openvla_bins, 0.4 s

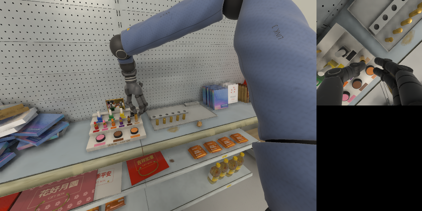R -124 35 633, 10 90 42, 85 14 -50, 21, tips 0 -21 175, 15 23 178, -15 22 178. Base. Head -18 28. Camera 452, 0 -88 -47

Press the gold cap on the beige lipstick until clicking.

128 132 131 127 127 129 42 128 126 129 128 128 128 128 128 128 128 128 128 128 128
